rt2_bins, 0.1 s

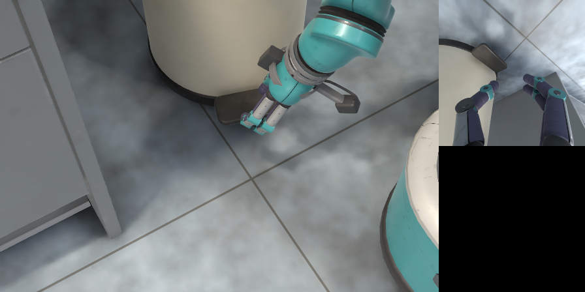R 273 -379 138, 28 -32 -90, 75 66 0, 37, tips 0 -28 122, 10 24 123, -10 24 123. Camera 566 61 948, -23 -44 -87, -87 50 -2

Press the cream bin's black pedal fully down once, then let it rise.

0 128 124 123 126 118 118 149 128 128 128 128 128 128 128 128 128
